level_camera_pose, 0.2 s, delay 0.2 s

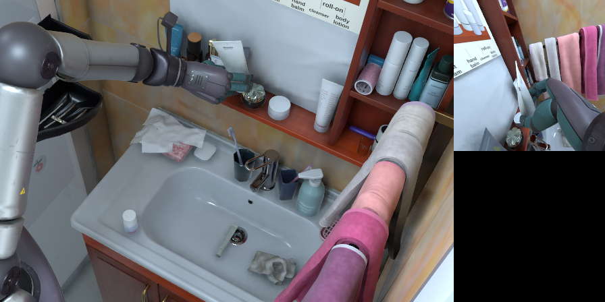R 66 944 913, 61 55 57, 75 -16 -64, 35, tips 15 21 124, 24 72 126, 6 70 125, -10 43 56, -22 42 51. Camera 1542, 3 80 60, 100 -4 0
R517736478561555557575484436035t500500500i500500500m500500500r500500500l500500500

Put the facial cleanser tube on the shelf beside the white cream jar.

R544740484558565549568495426020t501512498i499493499m500495499
